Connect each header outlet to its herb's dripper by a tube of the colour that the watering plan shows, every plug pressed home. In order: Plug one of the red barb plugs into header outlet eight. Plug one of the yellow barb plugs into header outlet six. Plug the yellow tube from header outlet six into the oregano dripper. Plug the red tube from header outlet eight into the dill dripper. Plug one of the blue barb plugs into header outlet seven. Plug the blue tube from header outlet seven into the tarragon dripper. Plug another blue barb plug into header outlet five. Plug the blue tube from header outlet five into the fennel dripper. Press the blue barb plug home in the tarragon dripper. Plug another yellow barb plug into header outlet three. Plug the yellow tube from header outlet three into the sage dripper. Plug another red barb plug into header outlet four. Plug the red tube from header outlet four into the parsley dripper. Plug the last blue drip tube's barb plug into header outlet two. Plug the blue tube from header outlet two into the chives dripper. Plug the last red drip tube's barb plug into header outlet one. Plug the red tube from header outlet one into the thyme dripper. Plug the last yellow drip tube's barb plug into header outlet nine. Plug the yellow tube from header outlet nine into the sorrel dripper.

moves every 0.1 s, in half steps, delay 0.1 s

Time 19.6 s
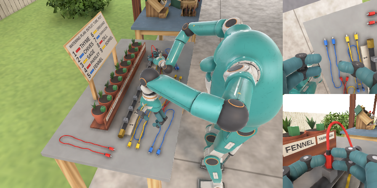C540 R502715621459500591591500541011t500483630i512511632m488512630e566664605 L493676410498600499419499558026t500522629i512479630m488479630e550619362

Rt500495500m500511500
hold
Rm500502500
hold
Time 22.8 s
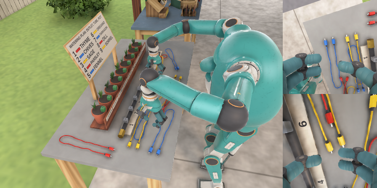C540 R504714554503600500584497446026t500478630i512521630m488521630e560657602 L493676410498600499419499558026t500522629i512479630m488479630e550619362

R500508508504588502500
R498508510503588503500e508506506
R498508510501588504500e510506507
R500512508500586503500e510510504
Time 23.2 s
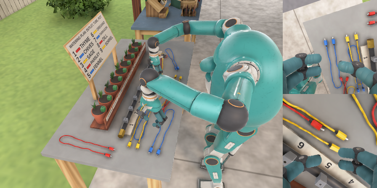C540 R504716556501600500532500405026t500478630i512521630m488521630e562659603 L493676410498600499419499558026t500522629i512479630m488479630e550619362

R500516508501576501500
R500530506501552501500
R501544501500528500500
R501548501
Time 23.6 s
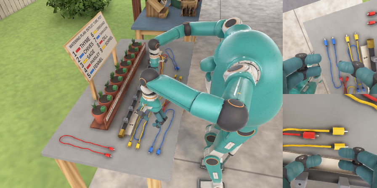C540 R504722557501600500491500400026t500478630i512521630m488521630e563663603 L493676410498600499419499558026t500522629i512479630m488479630e550619362

R499542501
R500528500
R500516500
hold
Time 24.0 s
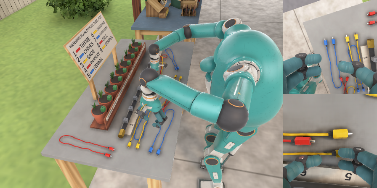C540 R504729557501600500491500400026t500478630i512521630m488521630e564667602 L493676410498600499419499558026t500522629i512479630m488479630e550619362

R500502500
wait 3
R500502500
R503502500
R510504499
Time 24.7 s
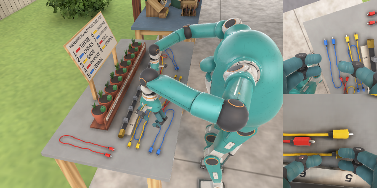C540 R504729557501600500491500400026t500478630i512521630m488521630e564667602 L493676410498600499419499558026t500522629i512479630m488479630e550619362

R516504499
R524504496
R530502496
R531502498
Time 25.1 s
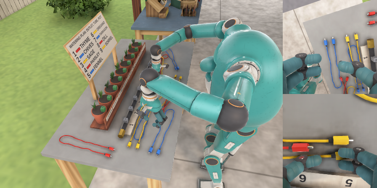C540 R508730557501600500491500400026t500478630i512521630m488521630e567667604 L493676410498600499419499558026t500522629i512479630m488479630e550619362

R530502496
R526504498
R518504499
Ri500500501
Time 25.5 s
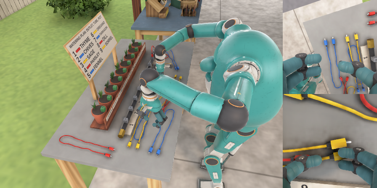C540 R514730556500600501491501400026t500478629i512521630m488521630e570668607 L493676410498600499419499558026t500522629i512479630m488479630e550619362

hold
Ri500500501m500500501
hold
Ri500500501
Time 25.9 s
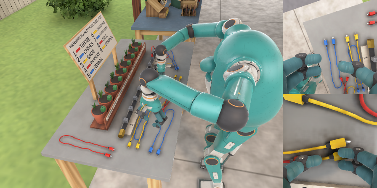C540 R514730556500600500491500400026t500478630i512521630m488521630e570668607 L493676410498600499419499558026t500522629i512479630m488479630e550619362

hold
R500498500
R500486500
R500474500500498500500
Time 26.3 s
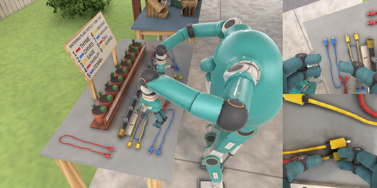C540 R514730556501600500491500400026t500478630i512521631m488521631e570667607 L493676410499600499419499558026t500522629i512479630m488479630e550619362

R499466499500482500500
R500466497500464500500
R500474494500442500500
R499484493500424500500
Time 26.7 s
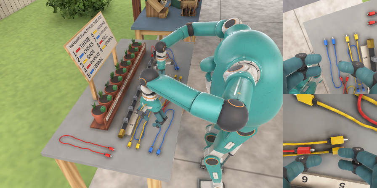C540 R514723556500600500510500400026t500478630i512521631m488521631e569663608 L493676410498600499419499558026t500522629i512479630m488479630e550619362

R499490490500416500500
R499490490500416500500
R499488490499416501500
R500490492499414501500
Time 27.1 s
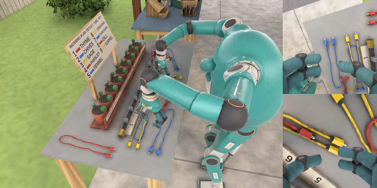C540 R514720554500600500566500425026t500478630i512521631m488521631e567660607 L493676410498600499419499558026t500522629i512479630m488479630e550619362

R499490493500414500500
R499490493500420500500
R500492494500438500500
R502494496500458500500
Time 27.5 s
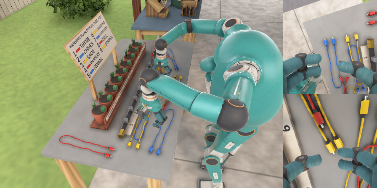C540 R514718552500600500597500477026t500478630i512521631m488521631e566658607 L493676410498600499419499558026t500522629i512479630m488479630e550619362

R500498497500480500500
R500500500500494500500
hold
hold
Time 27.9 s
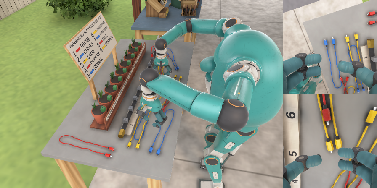C540 R514717552500600500600500490026t500478630i512521631m488521631e566657607 L493676410498600499419499558026t500522629i512479630m488479630e550619362

R517512503501490513500
R531526506499478525500
R535538508499476528500
R531542506501480524500
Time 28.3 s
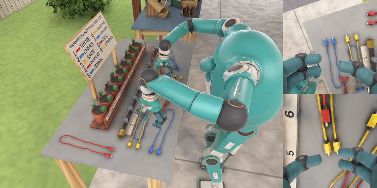C540 R518721553488599499599512501026t500478630i512521631m488521631e574659612 L493676410498600499419499558026t500522629i512479630m488479630e550619362

R520540503501488513500
R507534499500494506500
R500524500
R501514501500500500500
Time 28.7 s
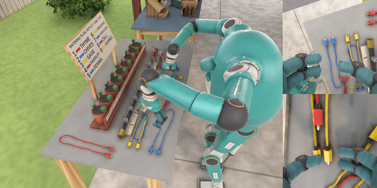C540 R521729553479598498597521509026t500478630i512521631m488521631e578663614 L493676410498600499419499558026t500522629i512479630m488479630e550619362

R506506500502502496500
R513502499502500493500
R517500500500500492500
R520500503499500490500
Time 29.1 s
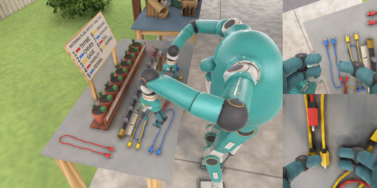C540 R523730553482598499598518509026t500478630i512521631m488521631e578663614 L493676410498600499419499558026t500522629i512479630m488479630e550619362

R516502502500500492500
R511502500502500493500
hold
hold
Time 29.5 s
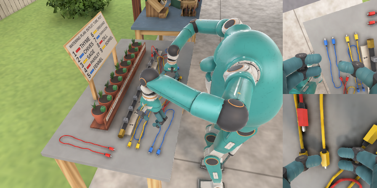C540 R526731554488599499599512509026t500478630i512521631m488521631e578663614 L493676410498600499419499558026t500522629i512479630m488479630e550619362

hold
R494502500500500503500
R489504503500500506500
R489506503500498506500
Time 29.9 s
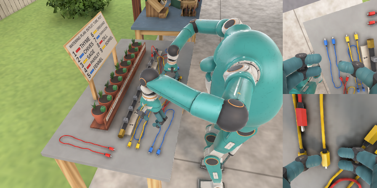C540 R526731554487599499599513509026t500478630i512521631m488521631e578663614 L493676410498600499419499558026t500522629i512479630m488479630e550619362

R490506501498498504500
Ri500500499
hold
hold
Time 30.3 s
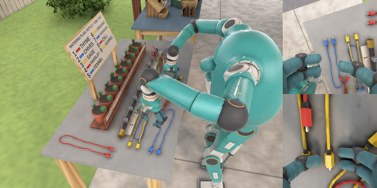C540 R524731554485599498598515509027t500478630i512521630m488522631e578663614 L493676410498600499419499558026t500522629i512479630m488479630e550619362

Rt500505500i500495500m500495500
hold
Rm500495500
Rt500503500i500495500m500495500
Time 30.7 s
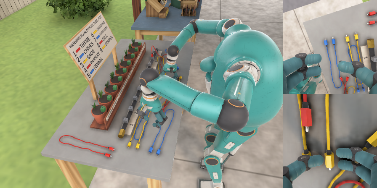C540 R524731554485599498598515510019t500482630i512517630m488520631e578663614 L493676410498600499419499558026t500522629i512479630m488479630e550619362

Ri500495500m500495500
Rt500503500i500495500m500495500
Rt500503500i500495500m500495500
Rt500504500i500495500m500495500
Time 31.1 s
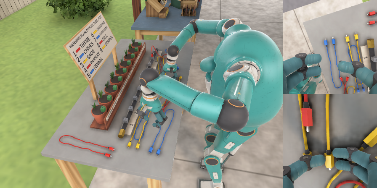C540 R524731554485599498598516510012t500485630i512512631m488515631e578663614 L493676410498600499419499558026t500522629i512479630m488479630e550619362

Rt500499500i500500499m500495500
Ri500501500m500495500
Rm500495500
Rt500504498i500497499m500498499
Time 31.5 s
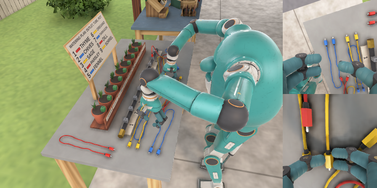C540 R524731554485599498598515509010t500484630i512511630m488512631e578663614 L493676410498600499419499558026t500522629i512479630m488479630e550619362

Rm500498498
Rt500505498i500497499
Ri500497499
Ri500496499
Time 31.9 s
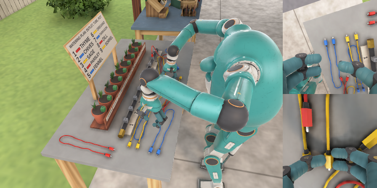C540 R524731554485599498598515509008t500485629i512510630m488512630e578663614 L493676410498600499419499558026t500522629i512479630m488479630e550619362

Rt500505497i500496498m500497499
R499494501501500501500i500495498
R496476501504498504500
R489456505511494512500t500506497m500496499
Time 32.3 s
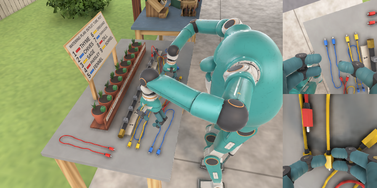C540 R524729554483599499598517510008t500486629i512510631m488511630e578662614 L493676410498600499419499558026t500522629i512479630m488479630e550619362

R483444508521488519500t500507496i500494497m500495498
R476440512536482526500i500493497
R466440519549476534500t500508496m500494498
R458446520557474537500t500509495i500492496m500494497
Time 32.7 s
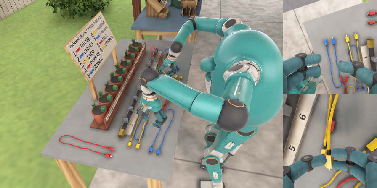C540 R518716558463591520591531529008t500486629i512510631m488511630e573656613 L493676410498600499419499558026t500522629i512479630m488479630e550619362

R454454522563474537500
R453460523567476536500t500510494i500492495
R453468526569478534500i500491495m500493497
R450474526570482533500
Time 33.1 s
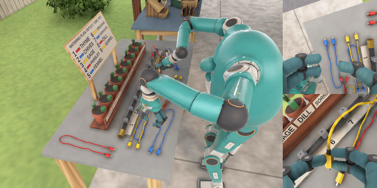C540 R507707564436560548574531560007t500486630i512510631m488511630e563654606 L493676410498600499419499558026t500522629i512479630m488479630e550619362

R448478527571486531500t500511493i500491495m500491496
R450488529567490527500i500491495
R451500530560496523500t500512492m500491495
R455516531548498518500t500513492i500491495m500490495
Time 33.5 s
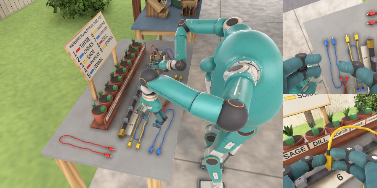C540 R495703570424517563565510576006t500486630i512509630m488511630e555656597 L493676410498600499419499558026t500522629i512479630m488479630e550619362

R461532529534498512500
R470536523521500508500t500514491i500490494
R481528515511500503500m500489494
R491518508t500515490i500489494
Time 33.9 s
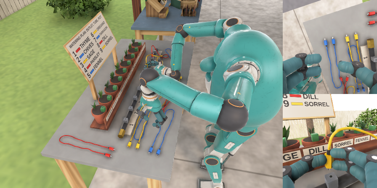C540 R489709575423499564564500577006t500486630i512509631m488511630e553661592 L493676410498600499419499558026t500522629i512479630m488479630e550619362

Rt500514490i500490494
hold
hold
hold
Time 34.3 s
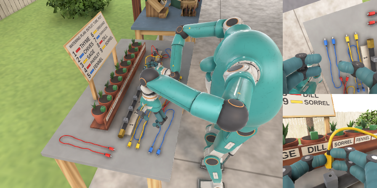C540 R488710576423500564564500577006t500487630i512509631m488511630e553662592 L493676410498600499419499558026t500522629i512479630m488479630e550619362

R501504499501500499500
R501506499504500499500
R501508499504500499500
R501510499504500499500
R501512501
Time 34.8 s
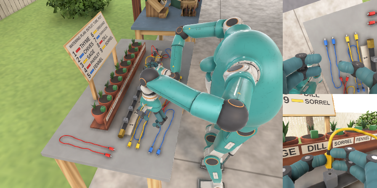C540 R488711575423499564564498577006t500487630i512509631m488511630e553663591 L493676410498600499419499558026t500522629i512479630m488479630e550619362

R501514501501500499500
R500518500
R499522499
R501528499t500516489i500489494m500488493
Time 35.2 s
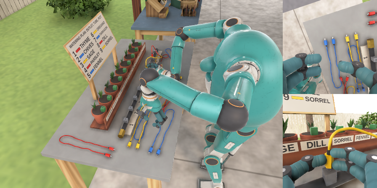C540 R488714575423498564564497577006t500487630i512509631m488511630e553665590 L493676410498600499419499558026t500522629i512479630m488479630e550619362

R501532499t500517487i500487493m500486492
R501526499t500519486i500486492m500485491
R503526500t500518486i500485490
R503518500
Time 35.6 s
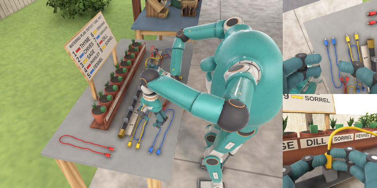C540 R488715575423497564564497577006t500487630i512509631m488511630e553666589 L493676410498600499419499558026t500522629i512479630m488479630e550619362

R503508500
hold
hold
hold
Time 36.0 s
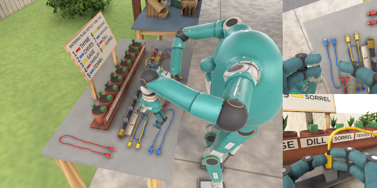C540 R488715575423498564564496577006t500487630i512509631m488511630e553666590 L493676410499600499419499558026t500522629i512479630m488479630e550620362

hold
R499500501500500500500
hold
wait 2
Rt500516489i500487492m500487493
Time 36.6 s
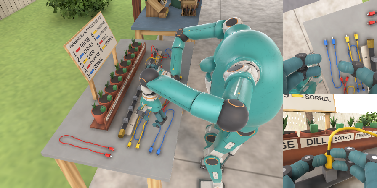C540 R488715575423498564564496577006t500487630i512509631m488511630e553666590 L493676410498600499419499558026t500522629i512479630m488479630e550619362

Rt500507496i500494497m500494497
Rt500499500i500501500m500501500
Rt500498500i500502500m500502500
R500502500t500497500i500503500m500503500
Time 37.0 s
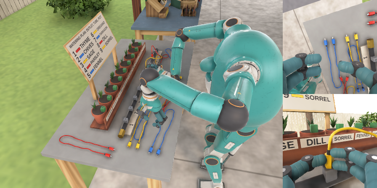C540 R488715575423498564564496577008t500486630i512510631m488512630e553666590 L493676410498600499419499558026t500522629i512479630m488479630e550619362

Rt500496500i500504500m500505500
Rt500491500i500511500m500511501
Rt500493500m500512501
R500502500t500496499m500510500
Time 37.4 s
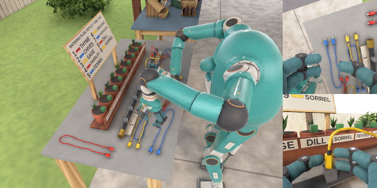C540 R488715575423498564564496577024t500478630i512518631m488521631e553666590 L493676410498600499419499558026t500522629i512479630m488479630e550619362

Rm500501500
hold
R507500493496500496500m500497500
R519498485492500491500m500498500
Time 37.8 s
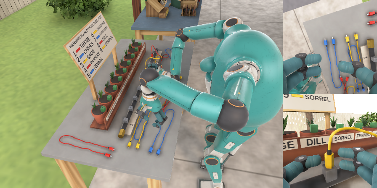C540 R489715575423500564564497577027t500477629i512521631m488522631e553665590 L493676410498600499419499558026t500522629i512479630m488479630e550619362

R532496475485502481500
R539494468475502471500
R542490463467504462500
R542490463464510457500
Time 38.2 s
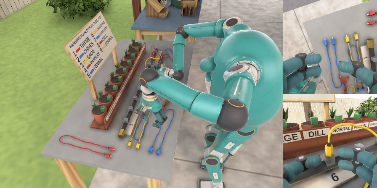C540 R497714568427526563564497577027t500477629i512521631m488521631e554660594 L493676410498600499419499558026t500522629i512479630m488479630e550619362

R536492468466520458500e491464503
R530494474470530463500e474452481
R523496478470538468500e468444472
R519496482468542472500e477442475
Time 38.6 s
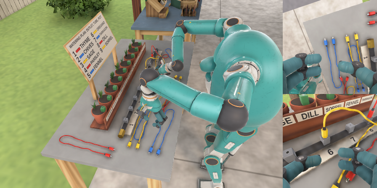C540 R505714563451559564577494563027t500477629i512521631m488521631e551651592 L493676410498600499419499558026t500522629i512479630m488479630e550619362

R519494485460542475500e490440493
R517494486451540478500e509456519
R517498492442538480500e531484545
R517496495438534484500
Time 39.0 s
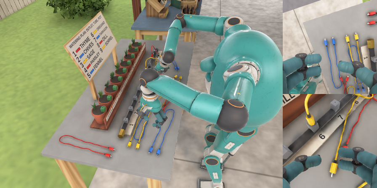C540 R509714559481585548592498539027t500477629i512521631m488521631e552642595 L493676410499600499419499558026t500522629i512479630m488479630e550619362

R516496496435532484500
R514498498437528483500e559522559
R510498499449522487500
R506500500465516492500
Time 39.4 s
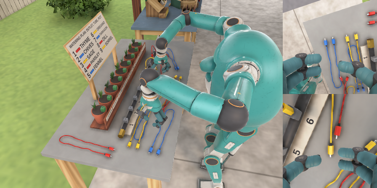C540 R513713557498600509598500519027t500477629i512521631m488521631e564645608 L493676410498600499419499558026t500522629i512479630m488479630e550619362

R501500499479508495500
hold
R500500500
hold
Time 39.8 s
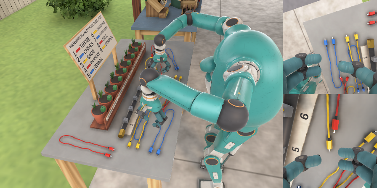C540 R513713557500600499599500516027t500477629i512521631m488521631e566646609 L493676410498600499419499558026t500522629i512479630m488479630e550619362

hold
R501518501
R499542501
R499560501
R499566501503498500500
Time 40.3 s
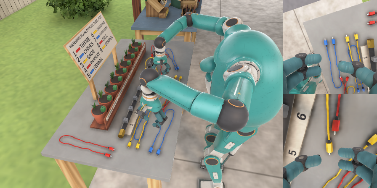C540 R513721557500600499599500516027t500477629i512521631m488521631e566650609 L493676410498600499419499558026t500522629i512479630m488479630e550619362

R500558500
R500544500
R501528501
R501518501
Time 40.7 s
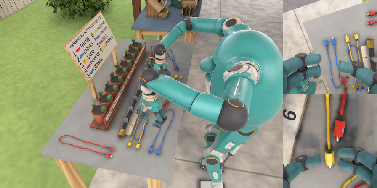C540 R513731557500600501599499517027t500477629i512521631m488521631e566656608 L493676410498600499419499558026t500522629i512479630m488479630e550619362

R500508500
hold
hold
Rt500505500i500495500m500495500
hold
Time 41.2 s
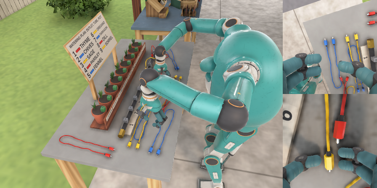C540 R513732557500600501599500517025t500478629i512520631m488520631e566656607 L493676410498600499419499558026t500522629i512479630m488479630e550619362

Ri500495500m500495500
Rt500503500i500495500m500495500
Ri500495500m500495500
Rt500503500i500495500m500495500
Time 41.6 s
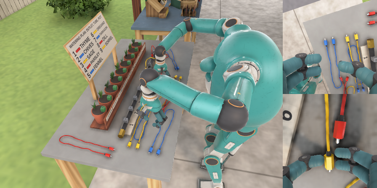C540 R513732557500600501599500517014t500483629i512514631m488514631e566656607 L493676410498600499419499558026t500522629i512479630m488479630e550619362

Rt500503500i500495500m500495500
Rt500499500i500495500m500500499
Ri500494500
R500502500t500505497i500496497m500495497
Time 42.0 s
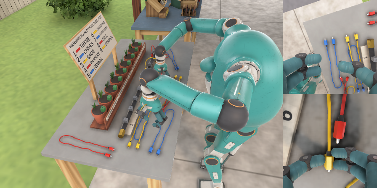C540 R513732557500600501599500517011t500483630i512509631m488513630e566656607 L493676410498600499419499558026t500522629i512479630m488479630e550619362

Rt500513493i500493494m500490495
Ri500494495
Rt500511495i500493496
Rt500507496i500495497m500493497
